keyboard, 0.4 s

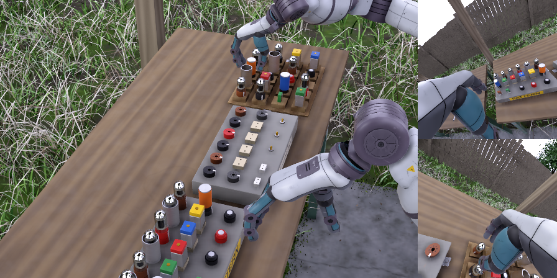R 111 927 1604, 0 100 0, -83 0 55, 45, tips 21 25 153, 34 91 154, 9 91 154. L 134 754 728, 0 100 0, 100 0 0, 119, tips 22 14 152, 30 -130 154, 6 -130 154. Base. Camera 1062, -1 61 79, 100 2 0

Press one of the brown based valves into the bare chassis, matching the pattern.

R> a18 f23 w20 e4 z2
